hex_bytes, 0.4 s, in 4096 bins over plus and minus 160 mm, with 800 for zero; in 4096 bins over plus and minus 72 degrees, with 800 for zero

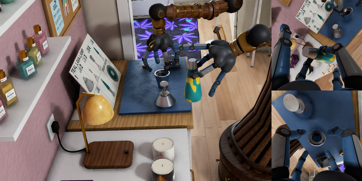R 44 859 1601, 0 100 0, -28 0 96, 104, tips 0 -62 178, 61 0 179, 0 61 179, -61 0 179. L 160 706 1252, -78 57 27, 33 0 94, 37, tips 0 26 178, 123 0 175, 0 -30 178, -123 0 175. Base. Camera 993, -5 53 85, 99 10 0

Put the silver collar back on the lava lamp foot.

8107F385F8008008007F68008378017BB7FF7FF7FD7B7804844800800800800800800800800E32800800800800800800800800800800800800800800800
